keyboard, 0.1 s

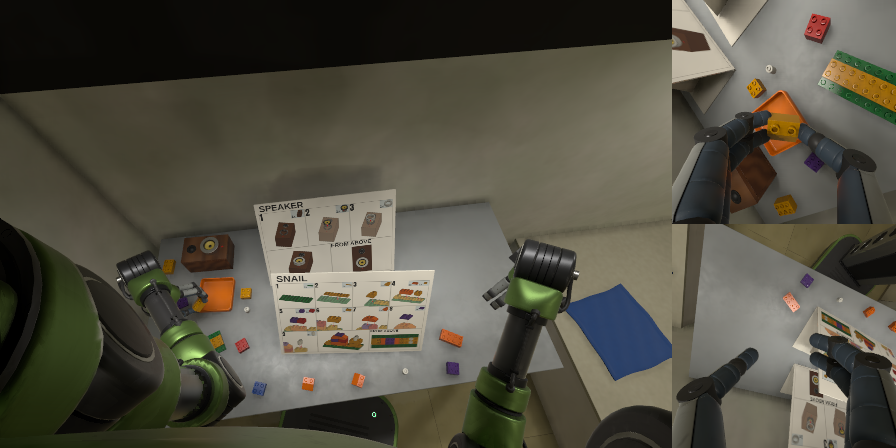R 383 724 255, -7 100 -1, -82 -6 -57, 56, tips 0 -37 145, 12 36 147, -12 36 147. L -399 924 286, 38 90 20, -57 40 -72, 25, tips 0 20 144, 12 -21 146, -12 -22 146. Base. Head 12 59. Camera 1810, 0 86 51, 100 0 0

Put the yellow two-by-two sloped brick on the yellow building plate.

R> x1 L> a8 f5 s16 k2 q8 j1 x15
